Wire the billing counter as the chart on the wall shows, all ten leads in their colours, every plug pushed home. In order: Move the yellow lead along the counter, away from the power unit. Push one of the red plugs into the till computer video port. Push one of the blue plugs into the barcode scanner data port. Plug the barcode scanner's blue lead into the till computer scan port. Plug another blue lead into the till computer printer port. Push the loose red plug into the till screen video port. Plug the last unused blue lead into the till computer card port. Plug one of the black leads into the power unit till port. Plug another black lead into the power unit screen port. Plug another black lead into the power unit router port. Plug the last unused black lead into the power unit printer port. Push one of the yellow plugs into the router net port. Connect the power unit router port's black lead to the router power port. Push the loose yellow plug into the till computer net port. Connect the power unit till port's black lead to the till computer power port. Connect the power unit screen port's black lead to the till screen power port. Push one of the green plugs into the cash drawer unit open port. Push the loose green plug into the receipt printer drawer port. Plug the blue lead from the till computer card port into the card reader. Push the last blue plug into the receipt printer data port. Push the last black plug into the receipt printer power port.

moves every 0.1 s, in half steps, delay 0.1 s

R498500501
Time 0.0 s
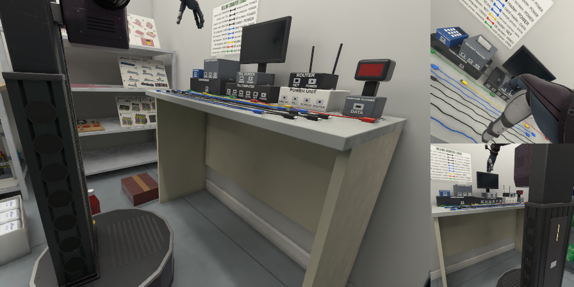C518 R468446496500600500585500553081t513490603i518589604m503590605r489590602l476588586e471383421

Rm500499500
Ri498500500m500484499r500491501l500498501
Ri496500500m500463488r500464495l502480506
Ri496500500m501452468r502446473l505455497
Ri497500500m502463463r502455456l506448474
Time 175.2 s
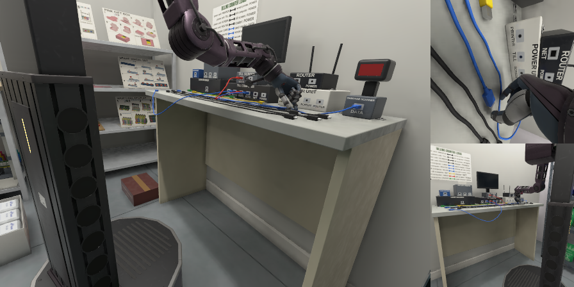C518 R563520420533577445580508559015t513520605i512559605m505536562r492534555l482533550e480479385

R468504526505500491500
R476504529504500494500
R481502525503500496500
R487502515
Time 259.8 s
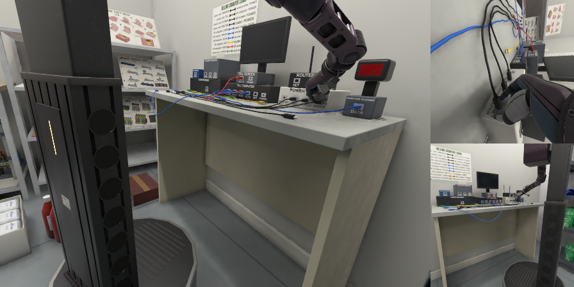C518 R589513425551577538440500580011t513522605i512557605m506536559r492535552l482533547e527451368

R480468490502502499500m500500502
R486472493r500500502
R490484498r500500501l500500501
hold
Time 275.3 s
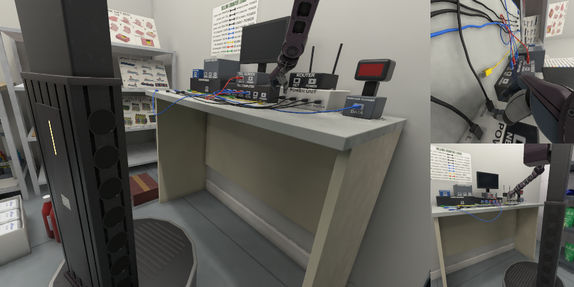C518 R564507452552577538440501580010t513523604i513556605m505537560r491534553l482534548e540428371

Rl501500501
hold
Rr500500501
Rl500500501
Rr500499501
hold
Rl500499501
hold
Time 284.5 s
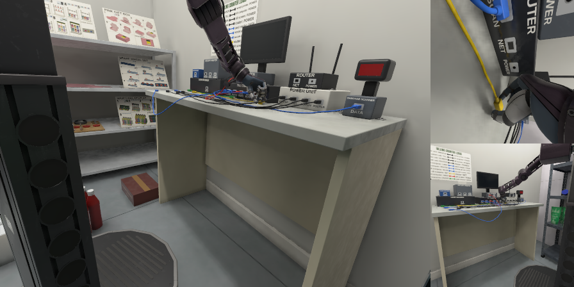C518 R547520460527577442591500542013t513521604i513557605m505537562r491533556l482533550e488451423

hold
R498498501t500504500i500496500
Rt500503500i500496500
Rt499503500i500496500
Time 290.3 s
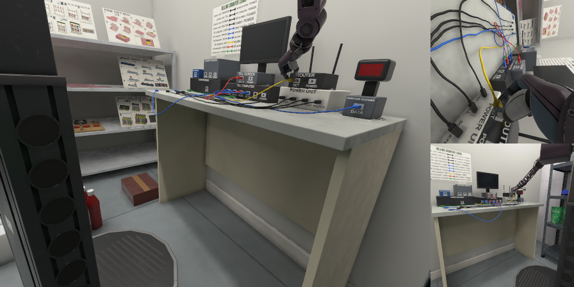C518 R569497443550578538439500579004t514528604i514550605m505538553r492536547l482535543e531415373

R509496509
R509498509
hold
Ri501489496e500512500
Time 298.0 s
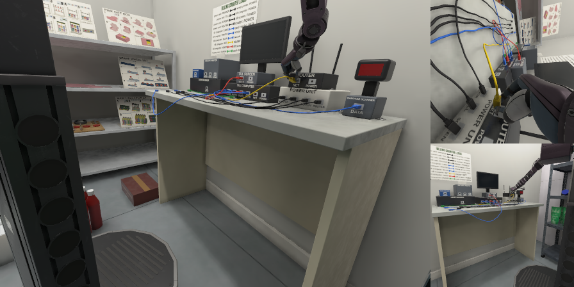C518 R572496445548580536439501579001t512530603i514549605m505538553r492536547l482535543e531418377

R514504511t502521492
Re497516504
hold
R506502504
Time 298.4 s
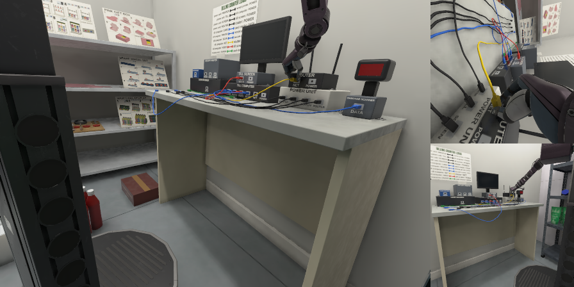C518 R573496446548580536439501579003t513528604i513549605m505538553r492536547l482535543e530419378

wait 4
Rt500517494i503483494
Rt500506498i501494498
Rt500499500i500501500
Rt500497500i500503500
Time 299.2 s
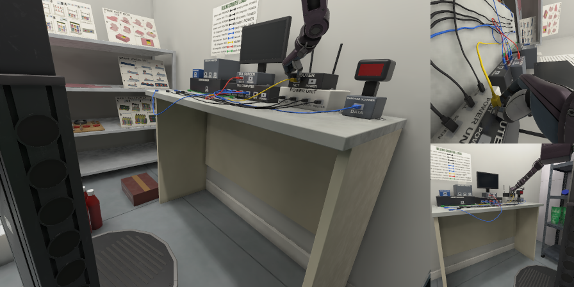C518 R573496446548580536439501579003t513528604i513550605m505538553r492536547l482535543e530420377

Rt499495500i499504500
Rt499494500i499505499m500498503r500500503l500500501
Ri499505500m500499503r500499503l500498504
Rt498495501i499506500m500499506r500500505l500499503
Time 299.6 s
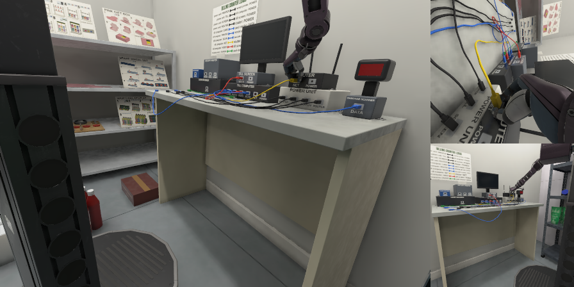C518 R574497447548580536439501580009t514524604i513554605m505538553r492536548l482535543e530420378

R495500498501500497500m500500504r500500503
R484502490503502496500t499497501m500500502r500500503l501499503
R470502479505502496500i500499500m500500502
R462500476506502495500t500501500
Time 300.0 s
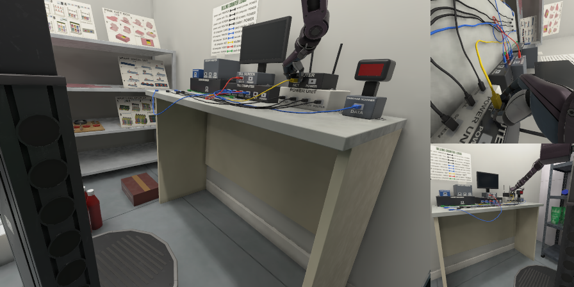C518 R574497446549579536440501580016t512520605i512560605m506536558r492535552l482534547e530420376

R466500479506500493500t500502500r500500502l500500502
R478500486503500496500m500500502
hold
Rm500500502r500499501
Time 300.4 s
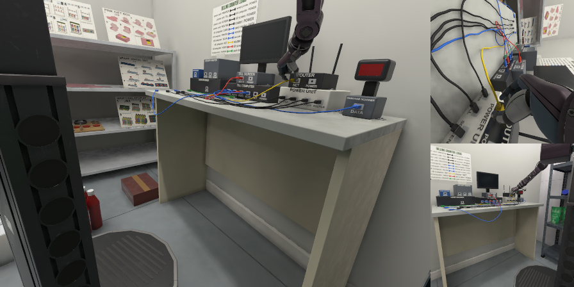C518 R568497442552576538441501580014t512521605i512558605m506536560r492535555l482533550e531420367

hold
hold
hold
Rt500506500i501490501
R500498500
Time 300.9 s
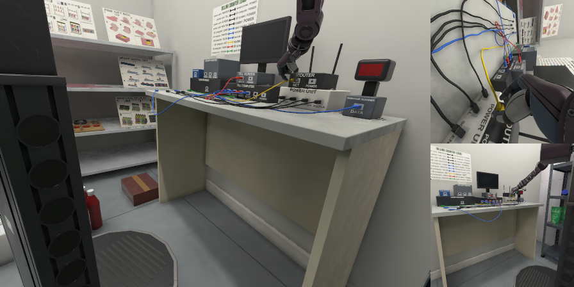C518 R568497442552577538441500580014t512521605i512558605m506536562r492534556l482533550e531419367

R501498502t500506500i500494500
R502498504t500506499i500496499
R503498505i501494498
R504496505t501507498i502489497m500500499r500500498l500500499
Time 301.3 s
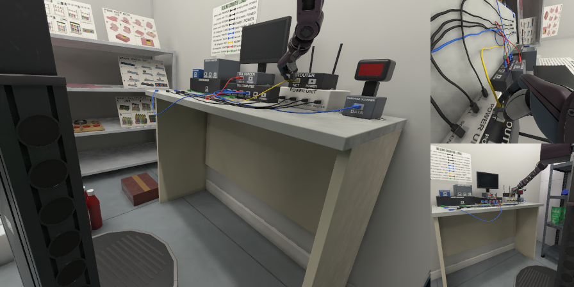C518 R568497442552577538440500580003t512527605i513550606m506536562r492534556l482533550e531420367

R507496506m500500498l500500498
R510496507r500500498
R513496509t500507498m500500498r500500498
R516496510t500508497i501492497m500500498l500501498
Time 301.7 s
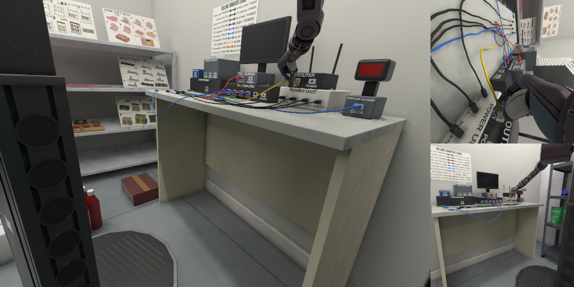C518 R568497442551577538440500580000t514529604i515545605m506536560r492534554l482533548e531420369

R518498511t500509497i501491497m500500498r500500498
R519498513t499510496i501490496m500500498r500500498l501501498
R518500511t499511497i501489496m500500498r500500498l501501498
Rt499512496i501488495m500500497r500500498
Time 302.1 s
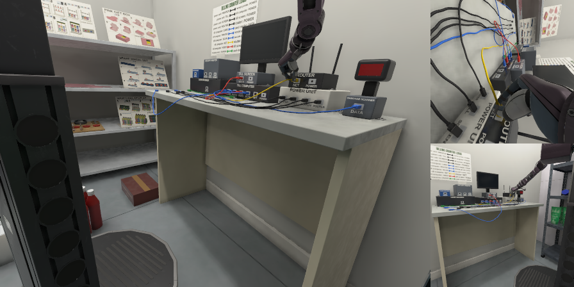C518 R569497443551577538440500580000t515530604i515545605m506536558r492534551l482534546e531420370

R514498507r500500498l500500498
Rt499510497i501489496m500500498r500500498l500500498
Rt498508497i500491496m500501498
Rt498507498i500492497r499501499l500501499
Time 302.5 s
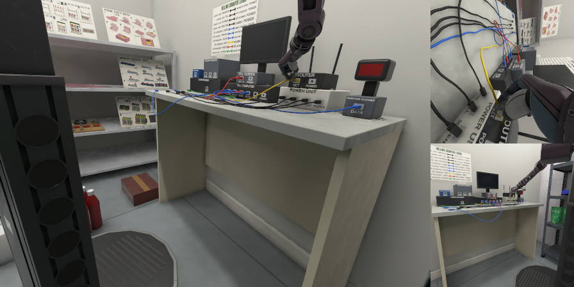C518 R569497443551577538440500580000t515530604i515545605m506537555r492534549l482534544e531420370

Rt498505499i500494498
hold
Rm500500501r500501500l500500501
R511498506501500497500t498504499i500496499r500501501
R505498502501494497500t497499499i499502499m500499504r500500503l500500502
R497492495499492498500t497494500i498509500m500499506r500499503l500499503
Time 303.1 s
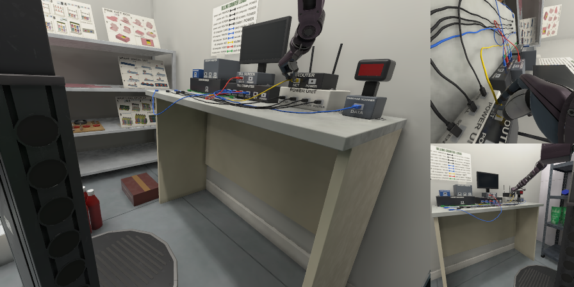C518 R569497443551577538440500580000t515530604i515545605m506537554r491535548l482535544e531420370

R485478487t497493500i498510500m500499507r500499506l501498505
R468466484502504504500t498493500i498510500
R456460485502516508500i499505500
R447466491503524516500t500499500l500500501
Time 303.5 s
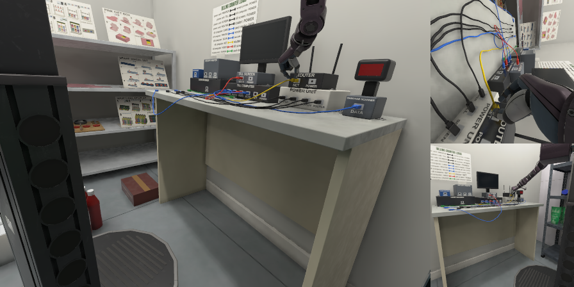C518 R567494442550577540438500578009t513524604i513555605m506536561r492534554l482533549e531416365

R444476498504526522500l500500501
R443486500503526525500i500499500
R445490501504526527500
R453490502504524522500
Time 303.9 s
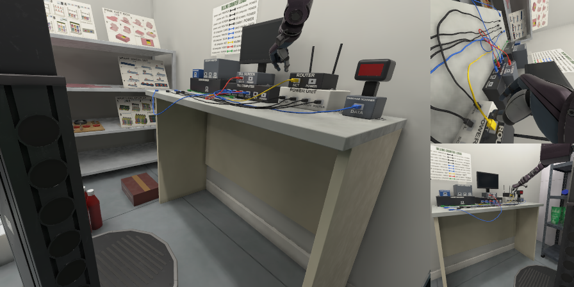C518 R556489440545584532455490589011t513522604i513556605m506536562r491534555l482533550e531411357

R461492501504518518500
R474494501502510510500
hold
hold
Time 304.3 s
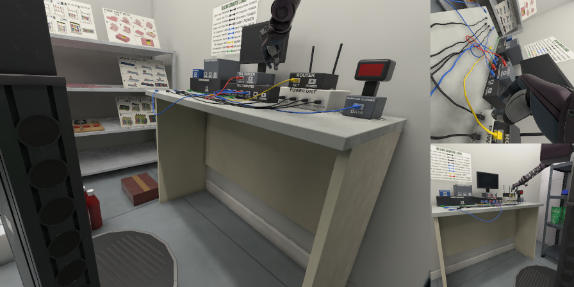C518 R549487440539587529466484593011t513523604i513556605m506536562r491534555l482533550e530412355

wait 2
R498500501500500500500
hold
R497500504
hold
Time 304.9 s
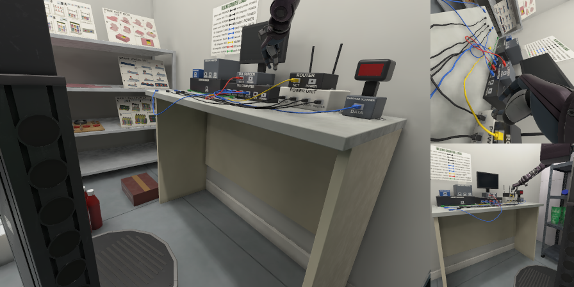C518 R549488440539587529466484593011t513523604i513556605m506536562r491534555l482533550e530412355

hold
hold
B501503499
B506511495
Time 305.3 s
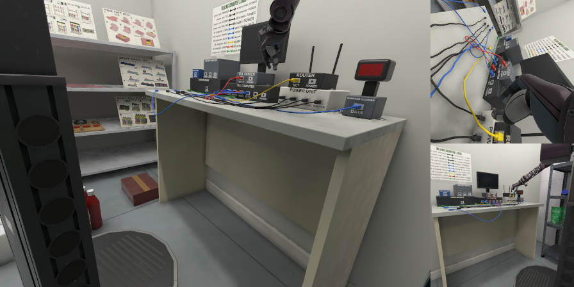C518 R549488440539587529466484593011t513523604i513556605m506536562r491534555l482533550e530412355

B512522489
B517533484
B522542480
B526549477
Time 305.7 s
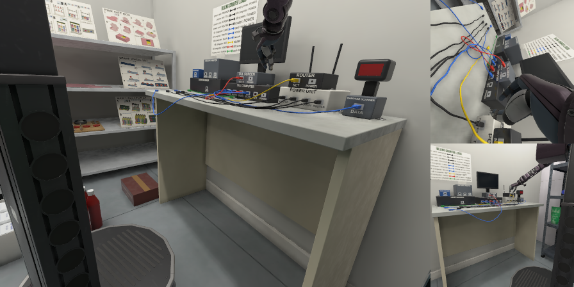C518 R545488446540587528469484594011t513523604i513556605m506536562r491534555l482533550e525412360

B529553474
B530556473
B530555473
B528552475
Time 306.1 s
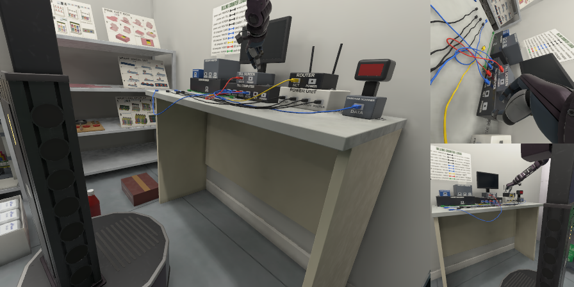C518 R537488459542587525477484596011t513523604i513556605m506536562r491534555l482533550e511412374

B525546478
B520538482
B515529486
B510519491
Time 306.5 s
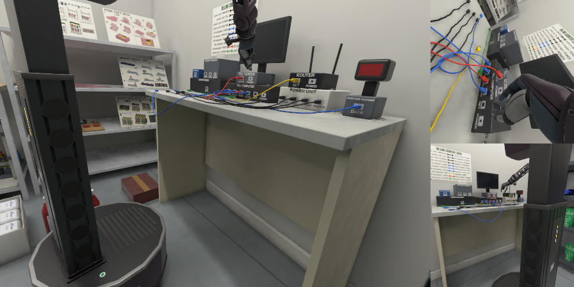C518 R532488470543587522483484597011t513523604i513556605m506536562r491534555l482533550e500412387

hold
hold
hold
hold
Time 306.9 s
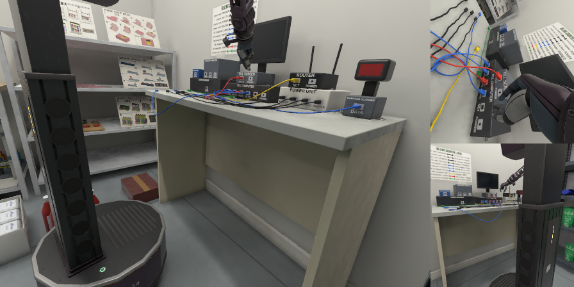C518 R532488471543587522484484597011t513523604i513556605m506536562r491534555l482533550e497412391

R495498504
hold
hold
hold
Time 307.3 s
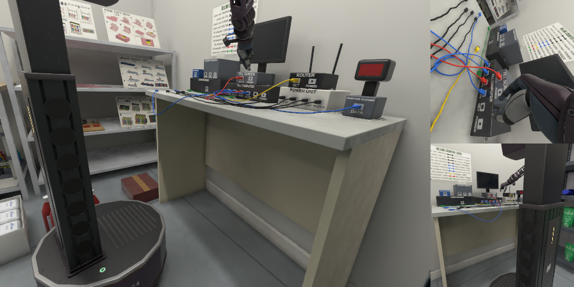C518 R532488471544587522484484597011t513523604i513556605m506536562r491534555l482533550e497412391

hold
hold
hold
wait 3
R478498515501506506500
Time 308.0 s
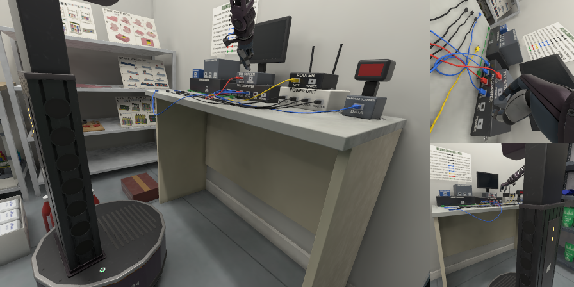C518 R532488471543587522484484597011t513523604i513556605m506536562r491534555l482533550e497412391

R457498531503512512500
R432500552506518522500
R415502564508522527500
R405502571507524530500
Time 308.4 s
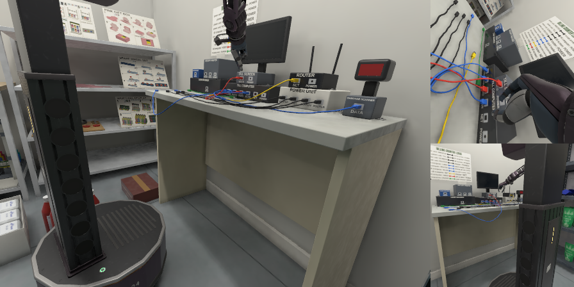C518 R520488479534592520497480598011t513523604i513556605m506536562r491534555l482533550e498416393

R403500572507526530500
R403500572508526532500
R405502571508526532500e508536554
R405502571508526532500
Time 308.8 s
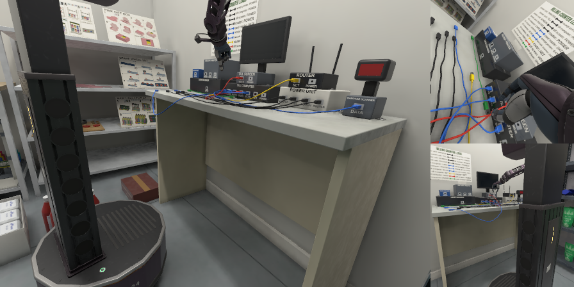C518 R501489493518596520519477595011t513523604i513556605m506536562r491534555l482533550e499424402

R405500571509526529500
R402502570509526529500
R404502569507526530500
R402502570508526532500e484552580
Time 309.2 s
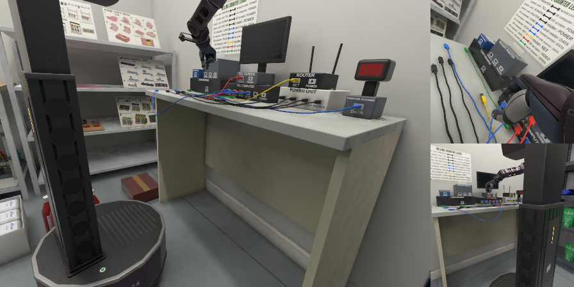C518 R482489507502597523541478589011t513523604i513556605m506536562r491534555l482533550e498434415

R404502569508526532500e476552582
R404504569509526529500e467554581
R410510567507526530500e459558577
R424536560507526530500e451564560
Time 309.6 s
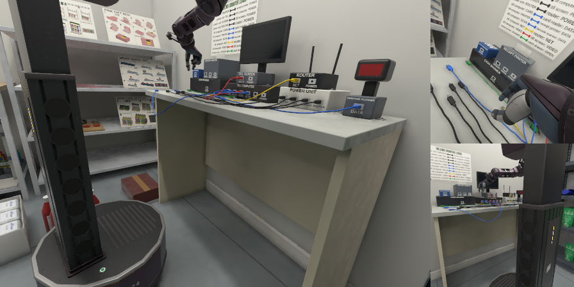C518 R466490519488595529557483580011t513523604i513556605m506536562r491534555l482533550e494441428

R443564549508526532500e444568541
R461590540510526531500e440568523
R470600534509526529500e439566515
R477590526507522523500
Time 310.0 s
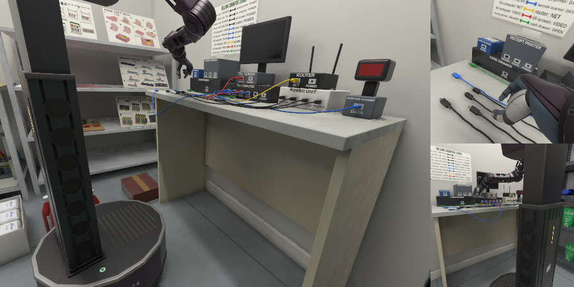C518 R454505529472588538575495566011t513523604i513556605m506536562r491534555l482533550e480457438

R484568518506516517500
R492538511504508509500
R495516504
hold
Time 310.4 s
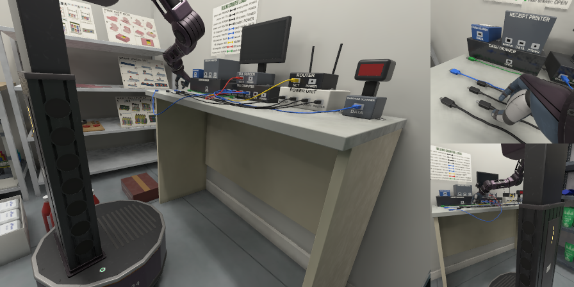C518 R452515532468585542580500560011t513523604i513556605m506536562r491534555l482533550e474463439

hold
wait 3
R493504510
R487510519
R482520528
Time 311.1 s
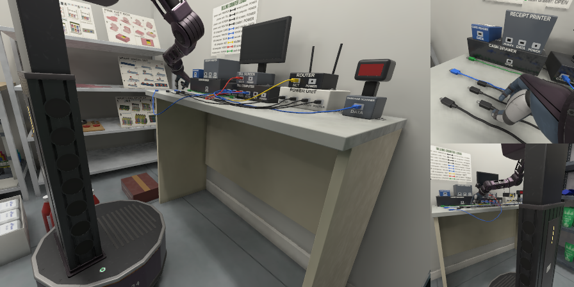C518 R451515533468585542580500560011t513523604i513556605m506536562r491534555l482533550e474463439

R480524529
R485524520
R491518509
R496510502
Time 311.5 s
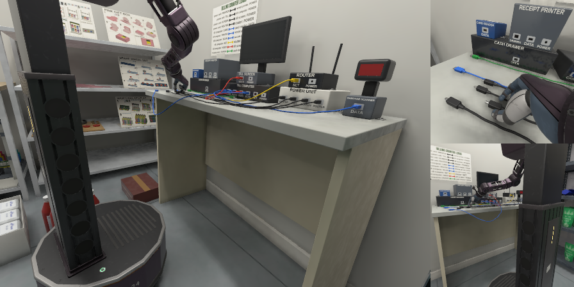C518 R448520537468585542580500560011t513523604i513556605m506536562r491534555l482533550e469465444

R498502501500498500500
hold
hold
hold
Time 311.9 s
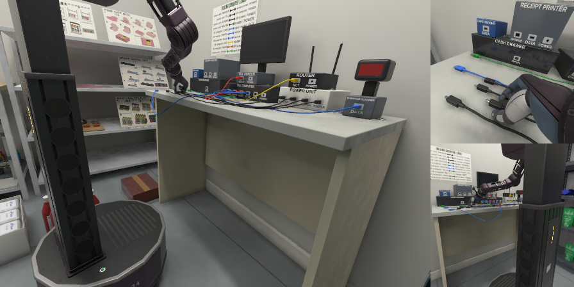C518 R448520538468585542579500561011t513523604i513556605m506536562r491534555l482533550e469465444

Rt500504500i500496500
hold
Rt500504500i500496500
Rt500504500i501495500
Rt500504500
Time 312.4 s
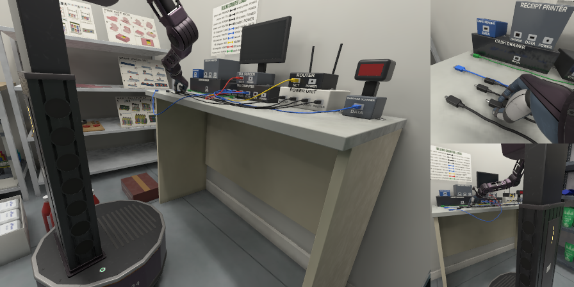C518 R448520538468585542579500561005t513526604i513552605m506536562r491534555l482533550e469465444

Rt500504500i501495500
Rt500501499i500498499
Rt501506498i501494498m500501499r500500499l500500499
Rt501510496i501490496m500500497r500500497l500500498
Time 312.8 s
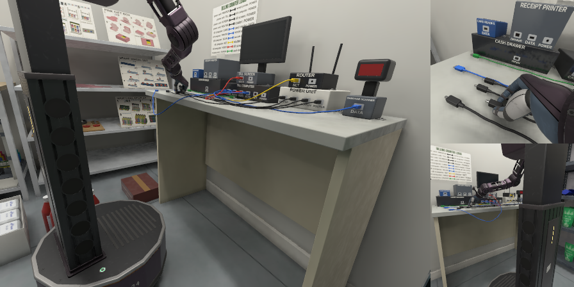C518 R448520538468585542579500561003t513528605i513550606m506536562r491534555l482533550e469465444

Rt501512496i502489496l501500498
Rm500500497l501500498
R498492501m500500497r500500498l501500498
R499482498500502500500r500500498e512490501
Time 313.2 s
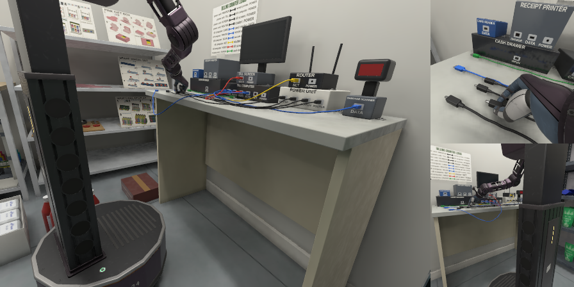C518 R448520538468585542579500561001t513529604i514549605m506536559r492534552l483533548e469465444

R510464489500506500500i501489496m500500497r500500498l500500498
R521450475502512499500
R539436455503520496500m500500497r500500498l500500498
R553430442503526496500
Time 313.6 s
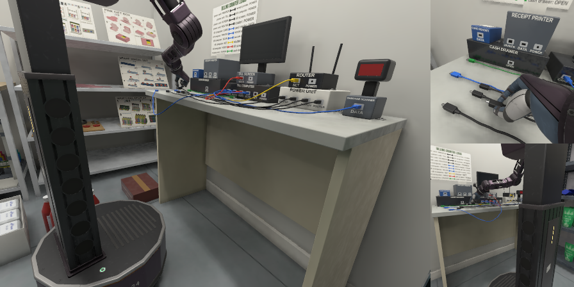C518 R453511533472585545584499555001t513529604i513549605m506537555r492534550l482533545e474463440

R558430435503528496500e539480442
R560432434503530496500m500501499r500501498l500501499e538478445
R562440434503530496500e533478443
R564454428502530499500e528480436
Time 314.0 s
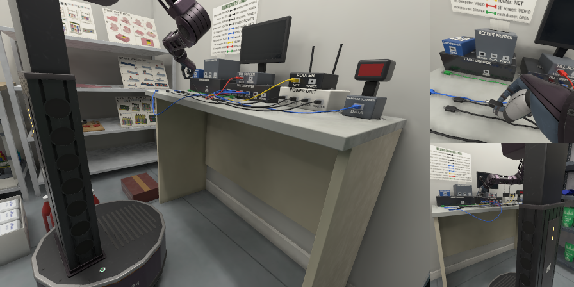C518 R464499522482584551592496540001t513529604i513549605m506537554r492535548l482534544e479460431

R567474422502530499500e522480430
R571488416500530500500e520478424
R575496414500530500500m500500499r500501499l500501499e516476422
R575498414500530500500e513472423
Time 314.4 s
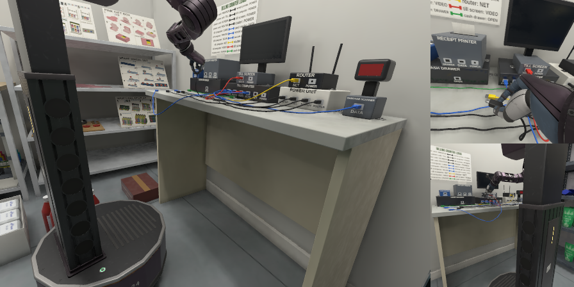C518 R480494505493584554598496518001t513529604i513549605m506538553r492535548l482534544e485455414

R575498414500530500500e512468426
R574496417500530500500e511464429
R572496418500528500500e508462432
R572496418500530500500e507458435
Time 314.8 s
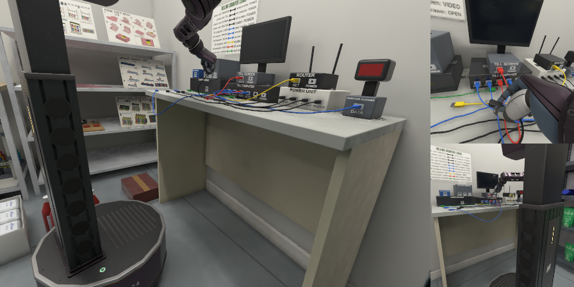C518 R495493488504584555600496498001t513529604i513549605m506538552r492536547l482535543e487448400

R573498415500530500500e506454438
R573498415501530502500
R574496417501530502500
R574496417500530500500
